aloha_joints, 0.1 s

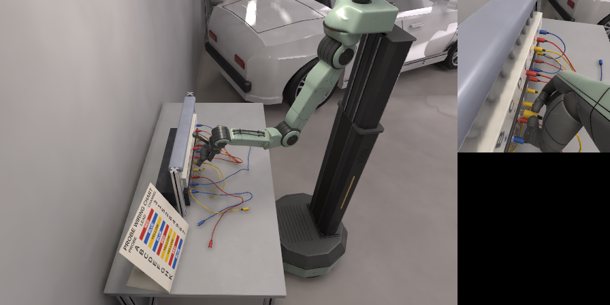R joints -15 20 93 -28 -102 125, 671 53 967, 52 18 -84, -24 -91 -34, 0, tips 23 41 129, 25 67 131, 8 54 75, -14 52 67. Torso joints 750. Base. Camera 651 1068 1977, -9 -72 -68, -99 13 -1
[-0.264, 0.349, 1.621, -0.492, -1.773, 2.175, 0.00, 0.023, 0.041, 0.129, 0.025, 0.067, 0.131, 0.008, 0.054, 0.075, -0.014, 0.052, 0.067, 0.750, 0.000, 0.000, 0.000]

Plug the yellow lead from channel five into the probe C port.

[-0.253, 0.352, 1.621, -0.477, -1.767, 2.141, 0.00, 0.024, 0.049, 0.125, 0.026, 0.058, 0.126, 0.008, 0.054, 0.076, -0.014, 0.052, 0.066, 0.750, 0.000, 0.000, 0.000]
